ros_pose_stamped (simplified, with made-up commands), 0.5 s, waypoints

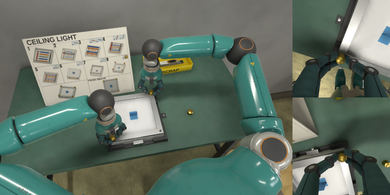R 528 -83 70, 0 -1 -100, -40 -91 1, 13, tips 0 -15 145, 12 14 146, -12 16 147. L 387 141 69, 1 -1 -100, 8 -100 1, 14, tips 0 16 145, 12 -15 146, -12 -14 146. Base. Camera 65 158 738, 53 -25 -81, -41 -91 1
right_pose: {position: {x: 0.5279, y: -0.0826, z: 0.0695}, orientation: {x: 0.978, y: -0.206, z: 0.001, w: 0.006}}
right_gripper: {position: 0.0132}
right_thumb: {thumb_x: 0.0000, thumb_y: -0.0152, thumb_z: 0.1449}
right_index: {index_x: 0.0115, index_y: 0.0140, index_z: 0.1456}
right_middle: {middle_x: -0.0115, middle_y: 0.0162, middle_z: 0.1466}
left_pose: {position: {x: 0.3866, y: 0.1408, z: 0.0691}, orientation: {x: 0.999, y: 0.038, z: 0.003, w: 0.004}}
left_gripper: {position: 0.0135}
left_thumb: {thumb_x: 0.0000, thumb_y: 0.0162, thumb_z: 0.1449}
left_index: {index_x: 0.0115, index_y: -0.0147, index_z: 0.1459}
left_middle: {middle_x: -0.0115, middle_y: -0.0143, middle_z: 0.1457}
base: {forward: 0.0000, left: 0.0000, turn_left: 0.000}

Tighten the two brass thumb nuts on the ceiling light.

right_pose: {position: {x: 0.5263, y: -0.0829, z: 0.0695}, orientation: {x: 0.827, y: -0.563, z: 0.004, w: 0.006}}
right_gripper: {position: 0.0005}
right_thumb: {thumb_x: 0.0000, thumb_y: 0.0121, thumb_z: 0.1301}
right_index: {index_x: 0.0115, index_y: -0.0048, index_z: 0.1369}
right_middle: {middle_x: -0.0115, middle_y: -0.0077, middle_z: 0.1357}
left_pose: {position: {x: 0.3859, y: 0.1421, z: 0.0695}, orientation: {x: 0.938, y: -0.348, z: 0.002, w: 0.002}}
left_gripper: {position: 0.0005}
left_thumb: {thumb_x: 0.0000, thumb_y: -0.0113, thumb_z: 0.1300}
left_index: {index_x: 0.0115, index_y: 0.0065, index_z: 0.1361}
left_middle: {middle_x: -0.0115, middle_y: 0.0058, middle_z: 0.1363}
